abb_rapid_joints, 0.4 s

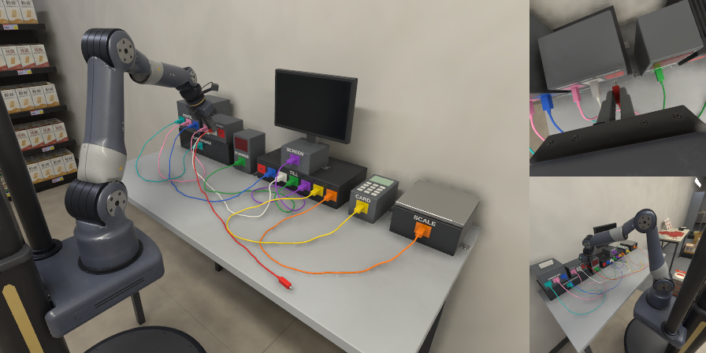R joints -24 27 78 -14 49 30, 582 186 168, 47 1 -88, 1 -100 -1, 11. Torso joints 437. Base. Camera -183 -790 551, 66 61 -44, 67 -74 0
MoveAbsJ [-23.7,26.7,78.2,-13.6,49.4,30.0], vmax, fine, tool0;
g_MoveTo 10.8;
Set_torso [436.7];
Set_base [0.0,0.0,0.0];

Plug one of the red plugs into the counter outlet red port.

MoveAbsJ [-23.1,29.3,78.5,-13.9,46.5,30.2], vmax, fine, tool0;
g_MoveTo 0.0;
Set_base [-0.1,0.0,0.0];
